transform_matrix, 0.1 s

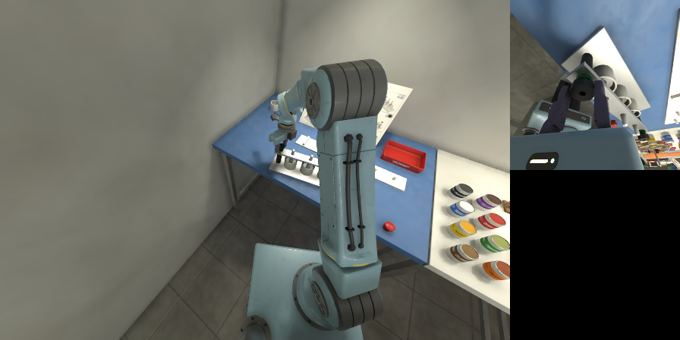R 566 140 120, -1 -2 -100, 74 -67 0, 35. Camera 14 194 637, 61 8 -79, 13 -99 0
matrix: 0.671 0.742 -0.012 0.566 0.741 -0.671 -0.017 0.140 -0.020 0.002 -1.000 0.120; gripper: 0.035

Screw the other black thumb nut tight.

matrix: 0.676 0.737 -0.011 0.565 0.737 -0.676 -0.023 0.141 -0.024 0.008 -1.000 0.118; gripper: 0.041
